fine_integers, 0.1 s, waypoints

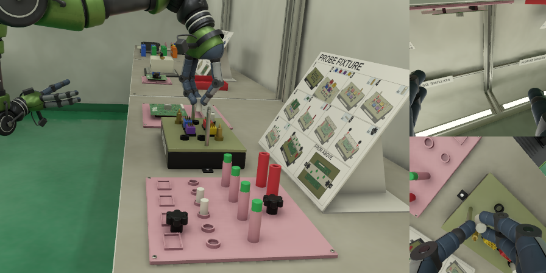R 497 -81 154, -1 1 -100, -74 67 1, 4, tips 0 -10 145, 12 10 147, -12 11 147. L 148 365 79, 91 27 31, -33 94 13, 126, tips 0 75 145, 12 -74 147, -12 -74 147. Base. Camera 355 -961 325, 17 94 -28, 99 -16 6
49692,-8093,15405,12639,-28695,-171,404,0,-1037,14543,1152,1035,14717,-1152,1118,14690,14769,36503,7938,-943,12652,3736,12610,0,7513,14546,1152,-7404,14656,-1151,-7404,14655,0,0,0

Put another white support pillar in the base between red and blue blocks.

51052,2554,12951,13267,-28419,-270,0,0,-687,14404,1151,716,14613,-1152,818,14590,14787,36536,7921,-936,12655,3736,12610,0,7519,14543,1152,-7410,14652,-1151,-7410,14652,41,2,0
